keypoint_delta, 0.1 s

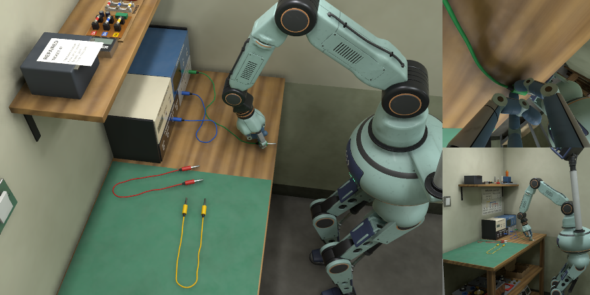R 104 1198 1067, 34 94 0, 94 -34 0, 18, tips 0 28 103, 10 -1 141, -13 2 143. Base. Camera 1211, -2 75 66, 100 2 0

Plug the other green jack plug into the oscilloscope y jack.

R500501500504498500495501500t500500499i481499489m520496489 B500500500
